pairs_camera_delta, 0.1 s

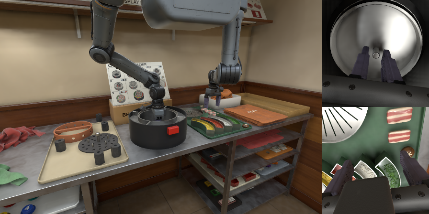R 360 -12 1168, 2 95 30, 90 -15 42, 94. L -16 121 960, 2 95 30, -22 -29 93, 26. Base. Camera 448, -1 -95 -30

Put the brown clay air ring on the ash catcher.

R: position x=-1 y=+0 z=+0 | L: position x=-11 y=-48 z=-14 rotation rx=+0.0 ry=-0.5 rz=-0.2 | base forward=+0 left=+0 turn_left=+0.0
